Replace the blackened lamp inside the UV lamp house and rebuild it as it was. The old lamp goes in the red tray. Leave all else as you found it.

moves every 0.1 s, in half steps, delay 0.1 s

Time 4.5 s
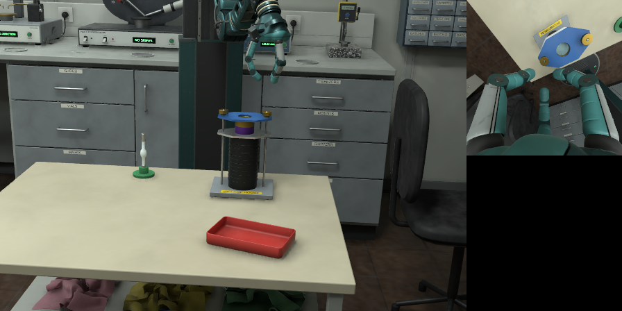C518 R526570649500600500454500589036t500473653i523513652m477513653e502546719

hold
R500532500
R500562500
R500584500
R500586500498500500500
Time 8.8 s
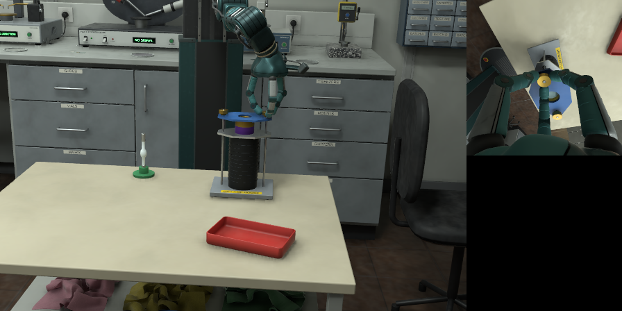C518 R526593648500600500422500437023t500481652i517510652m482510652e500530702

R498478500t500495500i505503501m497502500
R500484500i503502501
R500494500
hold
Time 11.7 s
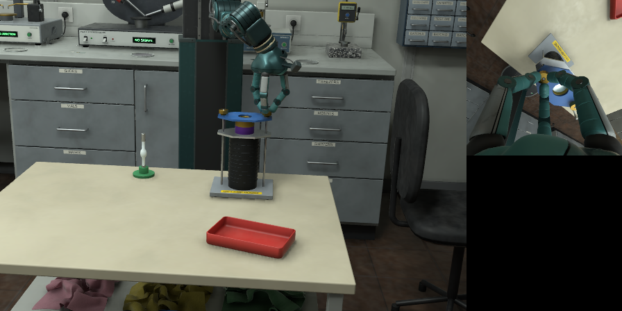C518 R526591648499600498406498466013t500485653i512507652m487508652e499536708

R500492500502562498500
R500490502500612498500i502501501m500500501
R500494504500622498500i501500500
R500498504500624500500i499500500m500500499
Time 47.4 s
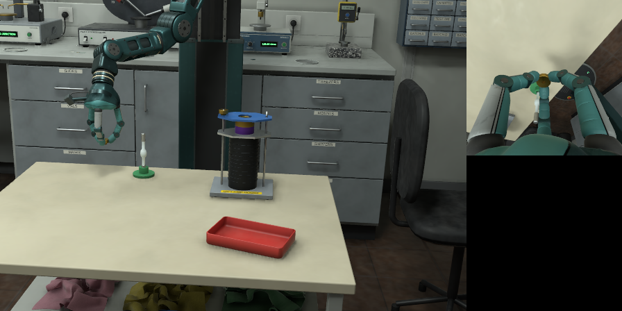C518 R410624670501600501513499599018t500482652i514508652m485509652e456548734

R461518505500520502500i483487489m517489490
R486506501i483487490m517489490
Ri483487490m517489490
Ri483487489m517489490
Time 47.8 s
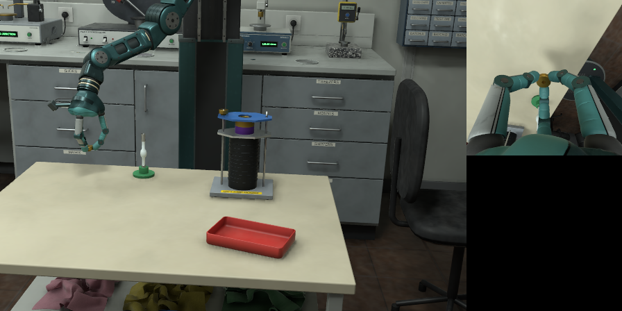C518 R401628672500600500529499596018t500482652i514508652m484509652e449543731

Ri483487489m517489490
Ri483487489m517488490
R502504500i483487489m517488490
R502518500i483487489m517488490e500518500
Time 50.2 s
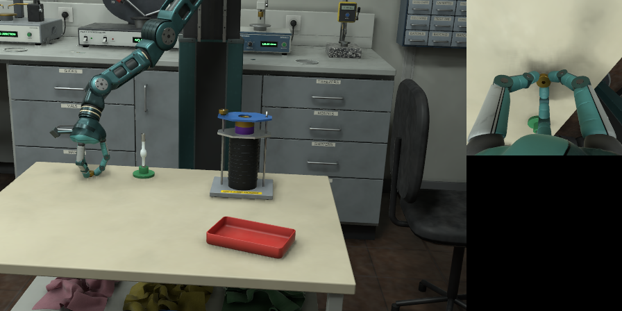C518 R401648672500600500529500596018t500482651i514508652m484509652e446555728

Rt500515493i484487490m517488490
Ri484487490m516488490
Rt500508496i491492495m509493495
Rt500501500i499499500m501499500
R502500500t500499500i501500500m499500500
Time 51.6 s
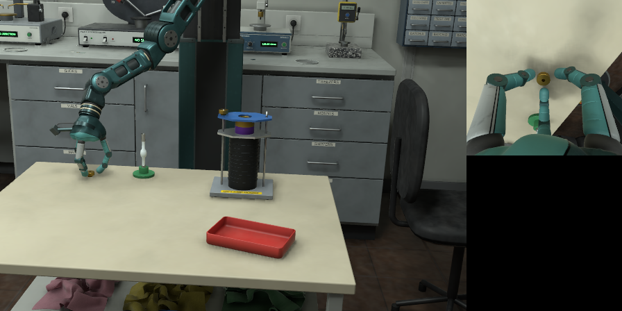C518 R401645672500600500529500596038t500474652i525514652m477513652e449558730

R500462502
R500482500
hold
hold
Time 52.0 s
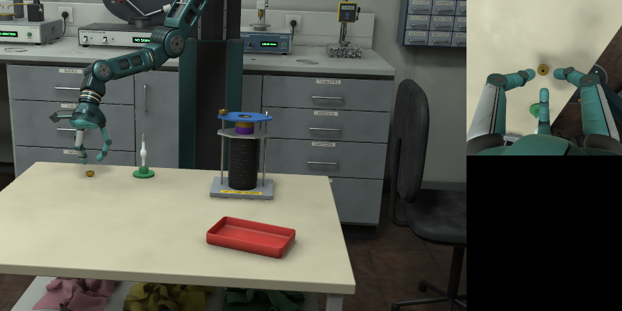C518 R401637672500600500529500596036t500474652i523513652m477513652e452561733

hold
R500496500
R500484500e500484500
R500468500e500466500
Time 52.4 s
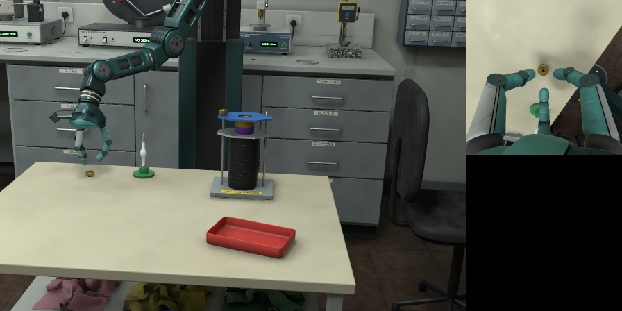C518 R401637672500600500529500596036t500474652i523513652m477513652e452561733

R500454500e500456502
R500446500e502458502
R500450502e502460502
R500456500e500458500
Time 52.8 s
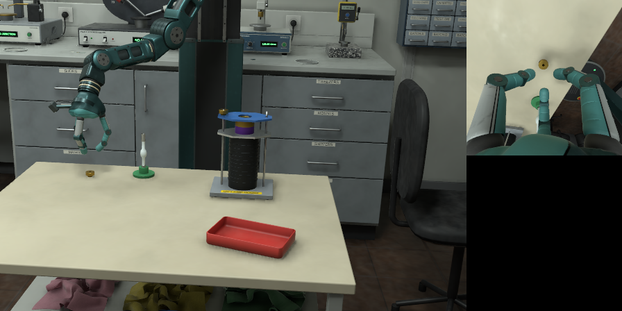C518 R401628672500600500529500596036t500474652i523513652m477513652e452554733

R500460500e500458500
R500458498e500458500
R500460500e500458500
R500468500e498456498
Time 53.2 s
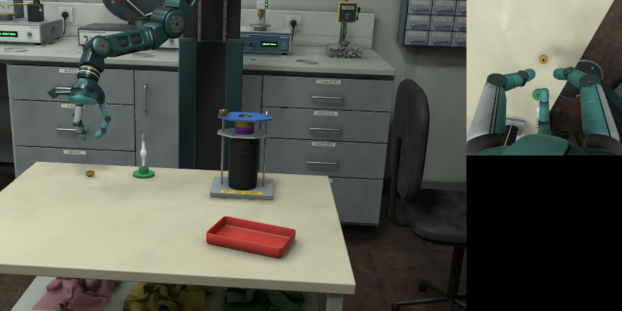C518 R401619672500600500529500596036t500474652i523513652m477513652e452545733

R500482500e496466498
Re498484500
hold
hold
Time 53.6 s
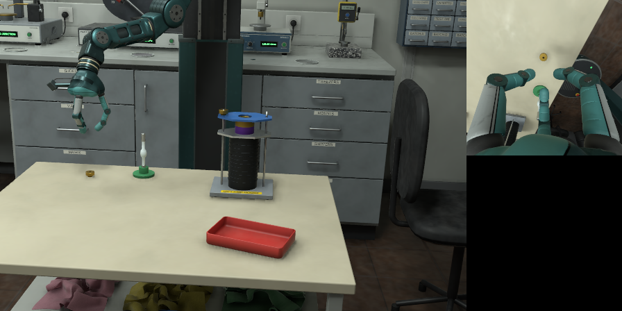C518 R401614672500600500529500596036t500474652i523513652m477513652e452538733

hold
R537488493500496500500
R571476486500490500500
R596470480500486500500
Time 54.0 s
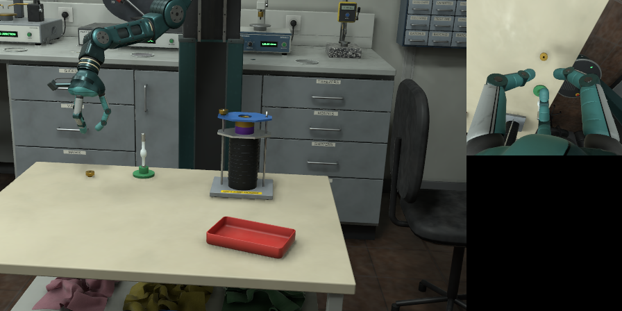C518 R403614671500600500528500596036t500474652i523513652m477513652e454540734

R604466476500484500500
R608466477500484498500
R608466477500484498500
R606466476500482498500
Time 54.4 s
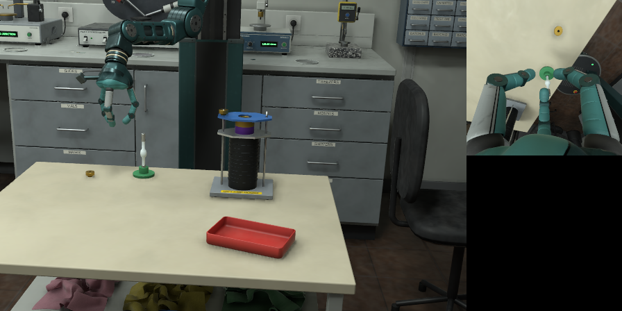C518 R425607667500600500517500599036t500474652i523513652m477513652e466546738

R606466474500482500500
R606466476500484500500
R608466477500484498500
R608466477500484498500
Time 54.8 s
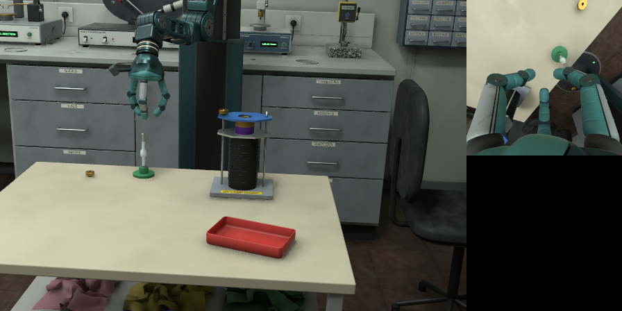C518 R447599662499600500505500600036t500474652i523513652m477513652e475549739

R606466474500484498500
R604466474500484498500
R604466474500482500500
R606466476500482500500
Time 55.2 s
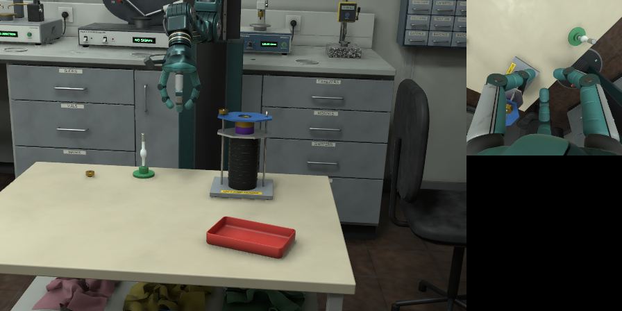C518 R470592657500600500493500600036t500474652i523513652m477513652e482549737

R606466476500484498500
R596468480500486498500
R578474482500488498500
R543486489
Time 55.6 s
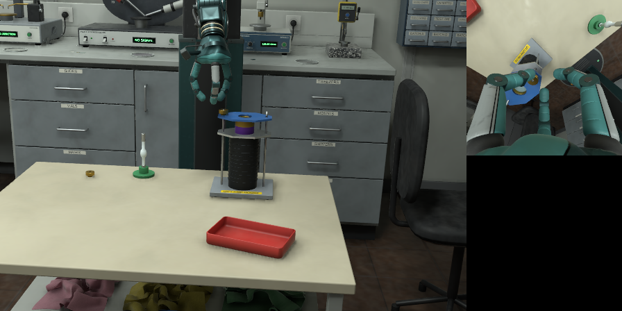C518 R491585652500600500481500598036t500474652i523513652m477513652e488547732

R514494497
R500500500500500500500
hold
R498504500
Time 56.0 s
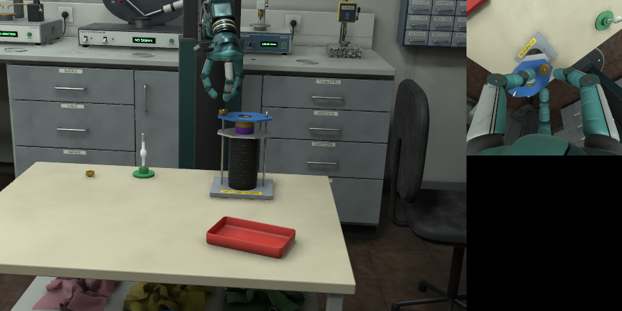C518 R497584651500600500478500598036t500474652i523513652m477513652e490546731

R498522500
R498540500
R500548500
R500542500
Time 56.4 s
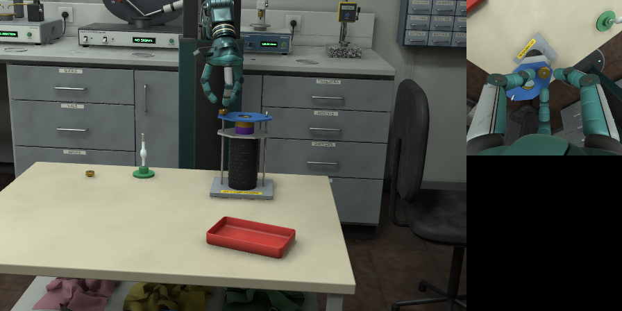C518 R497588650500600500478500598036t500474652i523513652m477513652e490547731

R500524500
hold
R500500500
hold
Rt500501500i498499500m502499500
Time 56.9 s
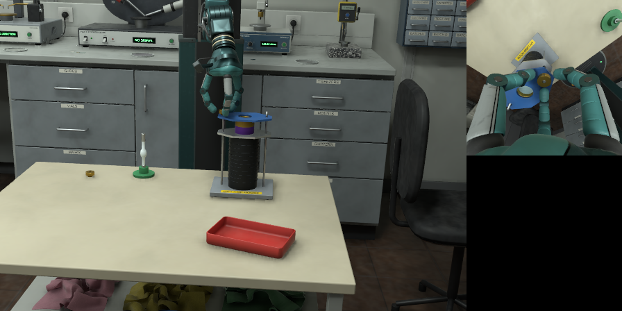C518 R497594651500600500478500598036t500474652i523513652m477513652e490547733

R500500500t500504500i496498500m504498500
R500502500
Rt500504500i496498500m504498500
R500502500t500504500i496498500m504498500
Ri496498500m504498500
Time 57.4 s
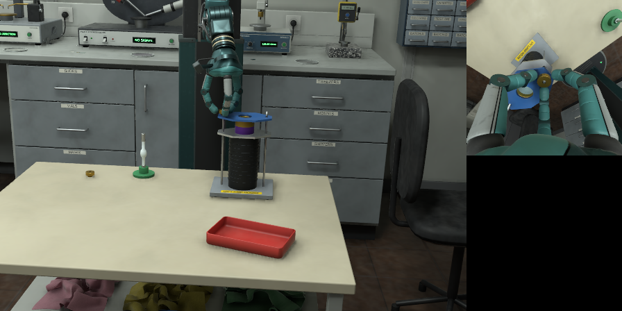C518 R497594650500600500478500598028t500478652i520511652m481511652e490547733

Rt500504500i496498500m501499500
Rt500504501i496498500m499500500
Rt500503498i494497497m507496497
Rt500512493i483490489m520489489
Rt500518490i476487484m526485484
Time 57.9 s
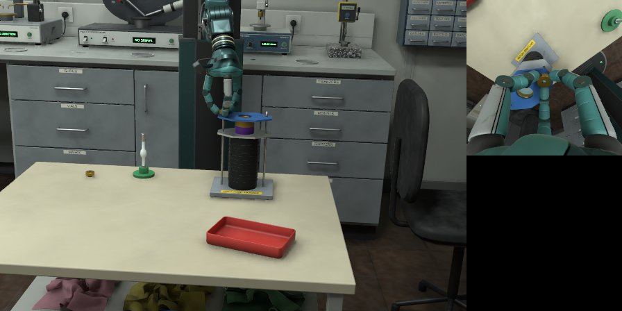C518 R497594650500600500478500598021t500482653i516509653m482510653e490547733

Rm524486485
Ri478488486
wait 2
R500498500500460500500
R500498500500420500500
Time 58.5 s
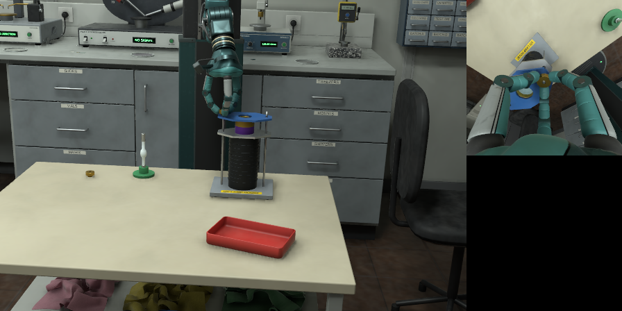C518 R497594651500600500478500598018t500482651i515508651m484509652e490547733

R500500500500402500500
R500500498498400500500t500521488i476486483m524486483
R500500502500400500500t500523487i473485481m528483480
R500500502500400500500t500524485i471483478m532481476
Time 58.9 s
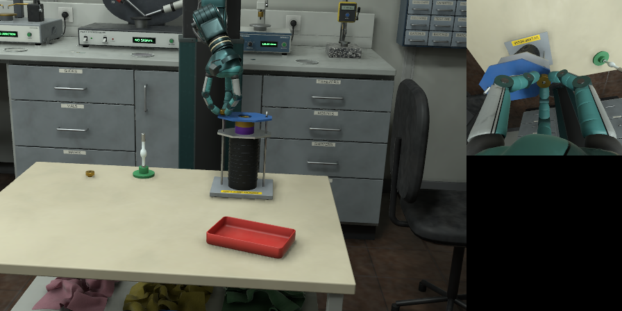C518 R497594650500600500425500566018t500483651i514508651m484509652e486545728

R500500502500400500500
R500500502500400500500
R498498502502402500500
R498498504502408500500
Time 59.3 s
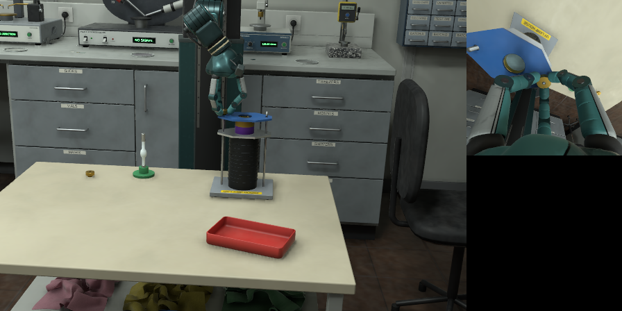C518 R497594650500600499400500501017t500483651i514508651m484509652e484538717

R498498504500440500500
hold
hold
hold
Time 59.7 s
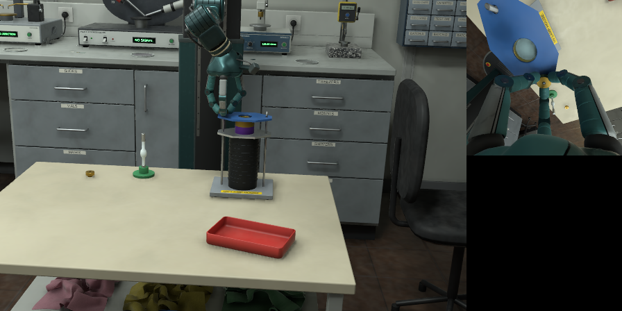C518 R497594650500600500410500457017t500483651i514508651m484509652e485531709

Rt500512494i484491491m518489490
R498496502t500499500i499500500m501500500
Ri501500500m499500500
Rt500499500m499501500
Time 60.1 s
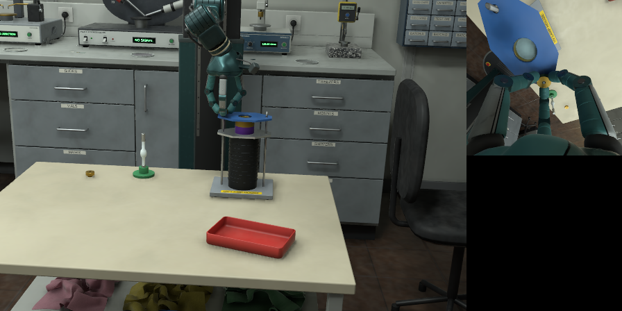C518 R497594650500600500410500457020t500481651i515509652m483510653e485531709

R498496502t500499499i501500499m499501499
R498492502t500498499i501501499m498501499
R498484500m498501500
R498478500t500499500
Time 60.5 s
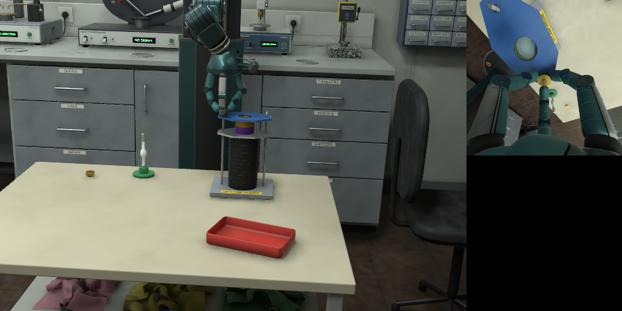C518 R497592651500600500409500458025t500479651i517510651m481511652e485531709

R500484500i502501500m499501500
Rt500498501i503502501m499501500
hold
Rt500498501i502501501
R500500500500506500500t500500501i499499500m501499500
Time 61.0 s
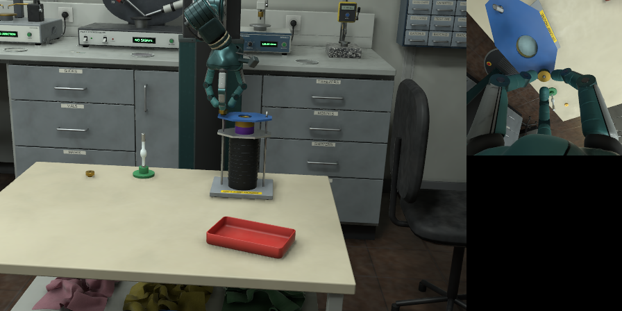C518 R497590651500600500409500458029t500478651i520511652m480512652e485531709

R500500500500540500500t500503501i497498501m503498501
R500500500500578500500
R500500500500598500500t500505500i496498500m504498500
R500500500500602500500t500505500i495497500m505497500
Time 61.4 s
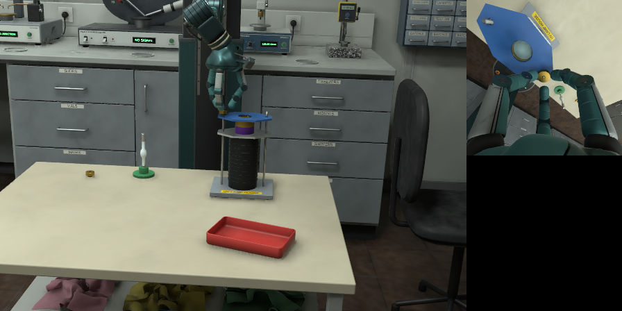C518 R497590650500600500401500485025t500479652i518510653m482511653e484535714

R500500502500604500500t500504498i493496497m507496497
R502500502500602500500t500515492i480488488m520488488
R502500500498602500500t500503499i495497498m505497498
R502500500498596500500t500508496i490494494m510494494
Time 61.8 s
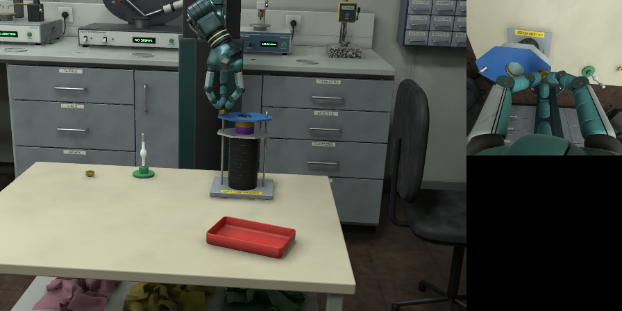C518 R497590651500600500417499556004t500488650i508505649m492505649e486543725

R502500500498562498500t500508497i488493493m511493493
Rt500495504i507504504m493504504
R500500500t500493504
hold
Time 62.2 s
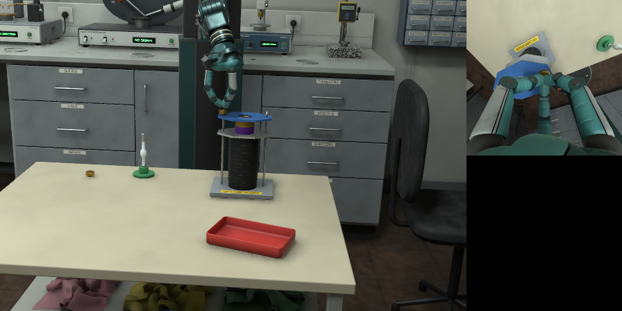C518 R497590650500600499450501587000t500491650i507504649m493504649e488546731

R500502500500504500500
R500510502502534500500
R500518502502550500500
R500516502500496502500
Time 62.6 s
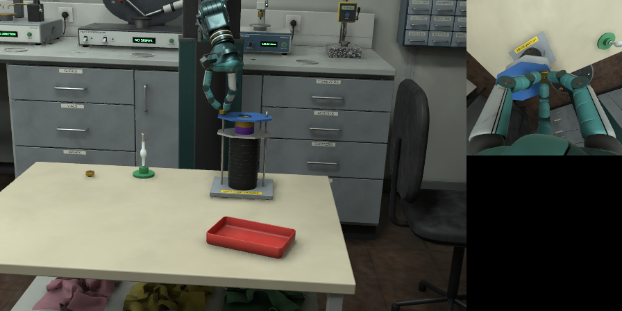C518 R497591650500600500458500591014t500485652i513508653m487508653e488547731

R500514502500424502500
R500514500502386500500
R500514500502376500500
R500514500502372500500
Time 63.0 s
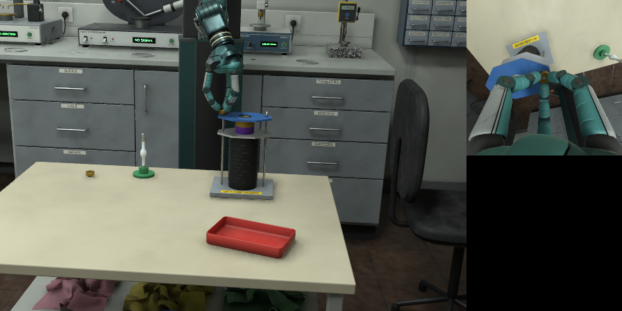C518 R497591651499600500431500572014t500484652i513507652m487508652e487545728

R500512500502372498500
R500510500502374498500
R500508500502390498500
R500498500502472498500
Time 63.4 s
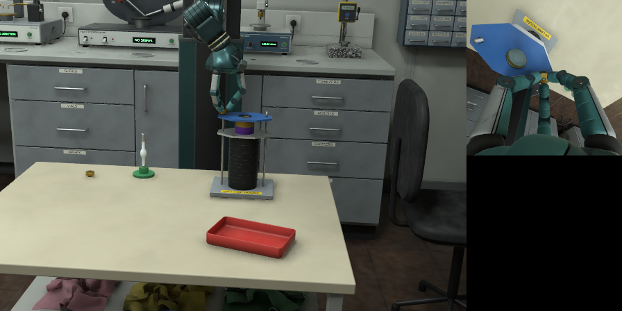C518 R497591650499600499400499491014t500484652i513507652m487508652e484536715

R500492500502564498500m500500501
R500490502500612498500
R502492504500622498500
R502496504500624500500
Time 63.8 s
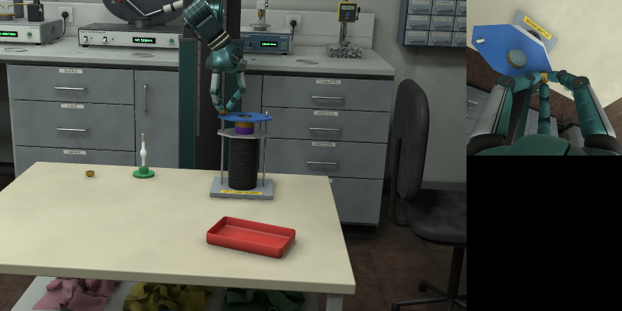C518 R497590650499600500401499513015t500484652i514508653m486508653e484539718

R502502502500624500500m500500499
R502510500498622500500
R502516498498606500500
R502514500498524500500
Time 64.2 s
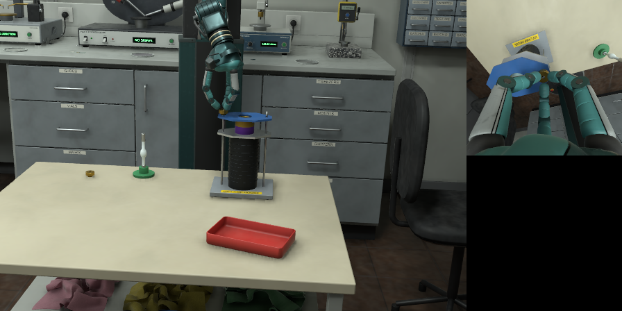C518 R497591651500600501448499585014t500484652i514508653m487508652e488546730

R500512502500434500500
R498512500502386500500m500500501
R498512500502374500500
R498512500502372500500
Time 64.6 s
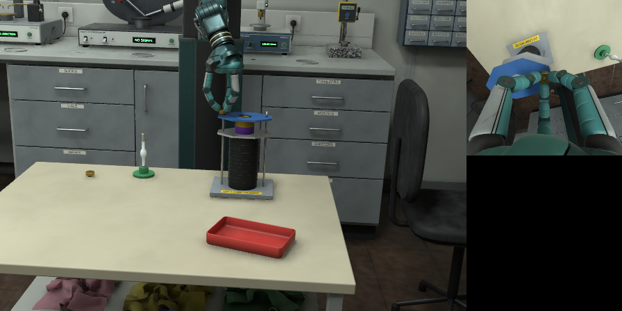C518 R497591651500600499430500572014t500485652i514508653m487508652e487545728

R498510500502374500500i499499499
R498508500502374498500m500500502
R500506500502388498500
R500498500502472498500
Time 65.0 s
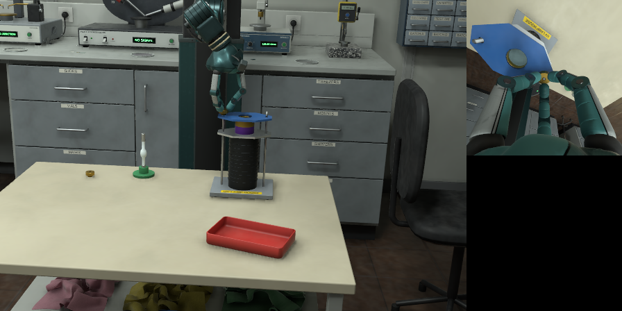C518 R497591651499600499400499491014t500484652i514508652m487507652e484536715

R500492500502562498500
R500492502500610498500
R502494504500622498500i500500501
R502496504500624498500m500500499
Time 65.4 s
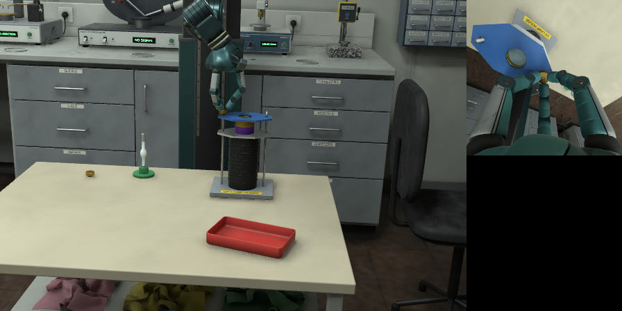C518 R496590650499600500401499512014t500484652i513507652m487508654e484539718

R502500502498624498500
R502510500498622500500
R502516498498606500500
R502514498500524500500
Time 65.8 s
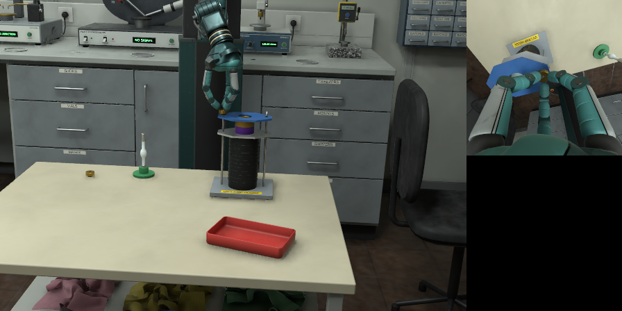C518 R496591651500600500448500585014t500484652i513508653m487508653e488546730

R502514500500434500500
R500514500502386500500
R498512498502374500500i500500499
R498512498502374500500
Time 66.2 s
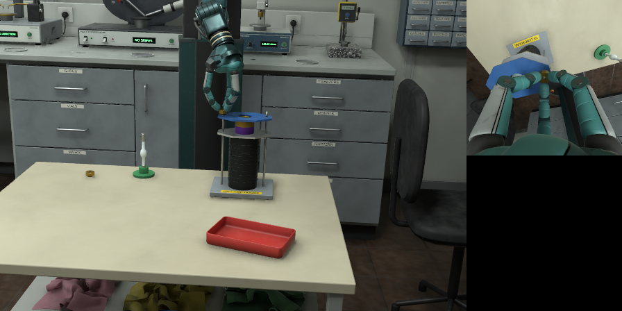C518 R497591651500600500430500572013t500485652i514508653m488507651e487545728

R498512498500374500500
R500510498500372498500m499501502
R500506498502388498500i499499500
R500498498502472498500i499499499m499501501
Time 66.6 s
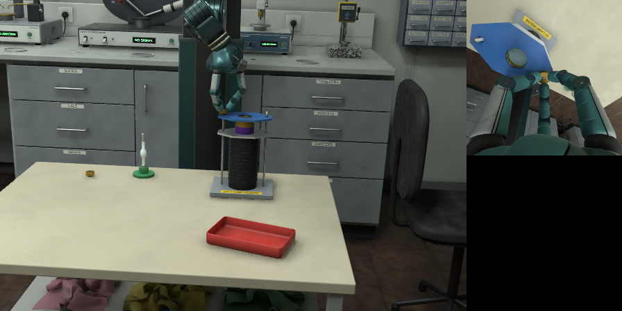C518 R497591651499600499400499491014t500485652i514508652m488507651e484536715

R500492498502564498500t500505498i494496497m504498498
R500492502500612498500t500507497i492496496m507496496
R502494504500622498500t500499501i501501502m499500501
R504496504500622498500t500496502i504502503
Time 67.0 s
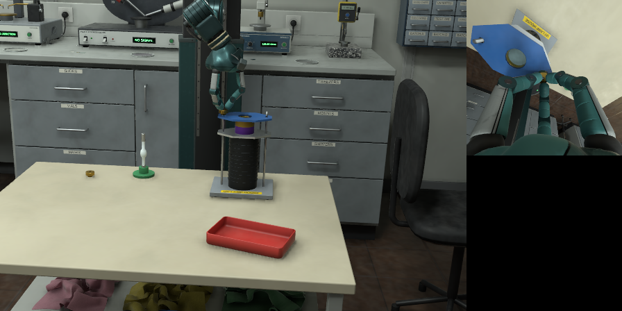C518 R496590650499600500401499513005t500489651i509505650m490506650e484539718

R504500502498622498500
R502510500498624500500
R502516498498608500500
R502514498498524500500
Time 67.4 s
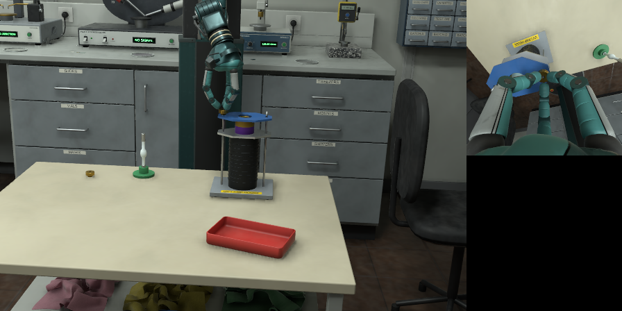C518 R496591651500600500448499585013t500485653i512507653m487507653e488546730

R502514500500434500500
R500514500502386500500
R500512498502374500500
R500512498502372500500
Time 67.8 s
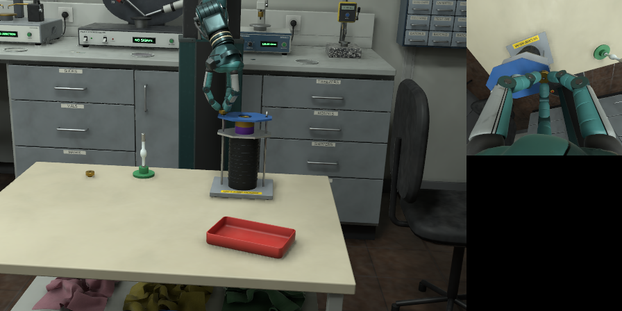C518 R497591651499600499431500572013t500485653i513508653m487507652e487545728

R500512500502372498500i501500500
R500510500502374498500
R500508500504382498500
R502506500504422498500m499501501
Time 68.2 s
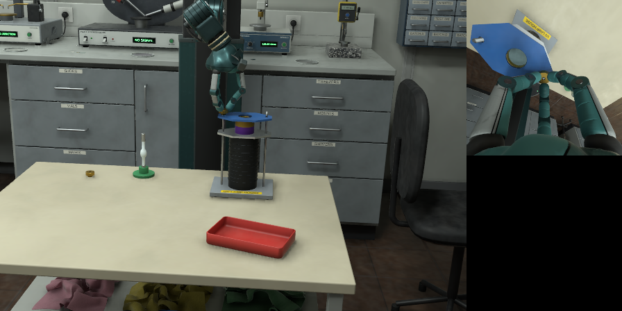C518 R497591651499600498400499491013t500485652i513508652m487507652e484536715

hold
hold
hold
R500498500500546498500
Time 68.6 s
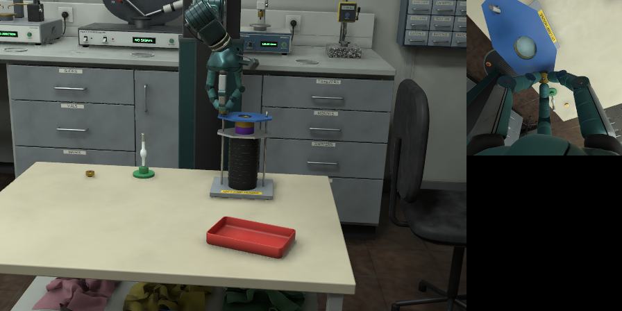C518 R497591650499600499409499459013t500485652i513508652m487507652e485531709

R500492500500596498500
R500492502500620498500m499501501
R502494504500622498500m499500500
R502498504500624498500m500500499
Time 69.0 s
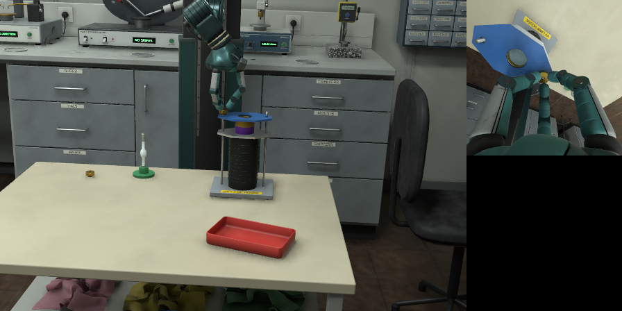C518 R496590650499600500401499513014t500485653i514508652m486508653e484539718

R502500502500624498500
R502508500498622500500
R504516498498606500500
R502516500498524500500
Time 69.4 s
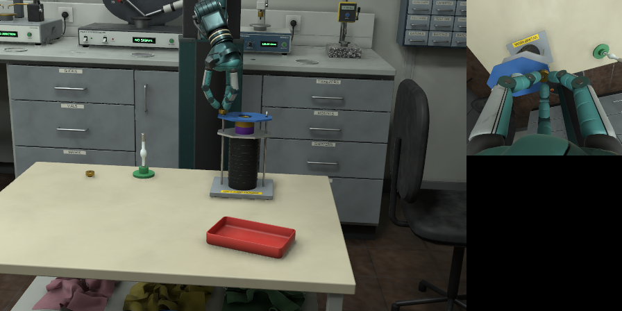C518 R496590651500600500447500585014t500485653i514508652m486508652e488546730

R500512502500436500500
R500512500502386500500i499500500m500500501
R500510500502374500500
R500510500502372500500m501500501
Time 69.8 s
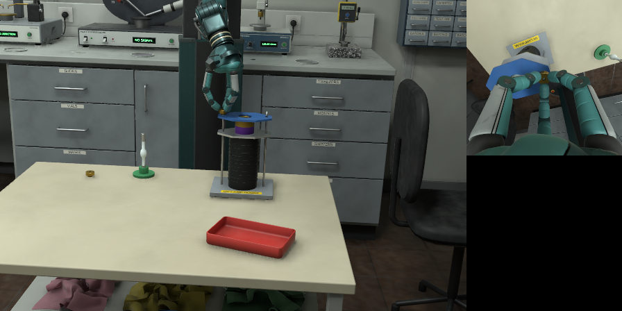C518 R497591651499600499431500572014t500485653i514508652m486508652e487545728

R500510500502374500500
R500508500502372500500
R500504500502388498500
R500498500504472496500
